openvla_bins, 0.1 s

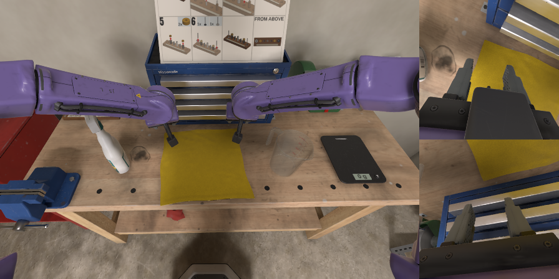R 102 -73 693, 3 11 99, -100 -3 4, 49. L -159 -58 682, -15 13 98, 96 -21 17, 51. Base. Head 0 52. Camera 1540, 0 -61 -79

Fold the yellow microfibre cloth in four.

126 127 134 129 129 127 133 129 128 134 129 126 127 139 128 128 128 128 128
